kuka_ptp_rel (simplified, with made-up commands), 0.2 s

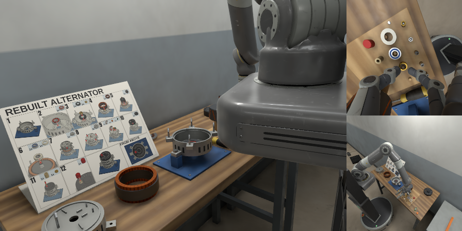R joints 51 49 -19 109 24 31 125, 263 -463 44, 0 0 -100, -71 71 0, 17, tips 0 -21 176, 30 125 157, 0 20 178, -30 125 157. Torso joints 854. Base. Camera 21 530 433, 47 -82 -31, -88 -48 -7

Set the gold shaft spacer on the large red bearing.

PTP_REL {A1 0.41, A2 1.05, A3 0.52, A4 -0.34, A5 0.78, A6 -0.90, A7 -0.24}
